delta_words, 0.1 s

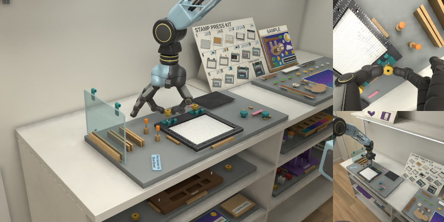R 18 517 1080, 0 100 0, -100 0 9, 21, tips 0 -24 158, 30 111 167, 0 20 160, -30 110 168. Base. Camera 1439, 1 43 90, 100 -3 0

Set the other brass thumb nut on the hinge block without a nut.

R left 1 down 4 near 1 close 15t500502499i500500500m500497499r500500500 B500500500
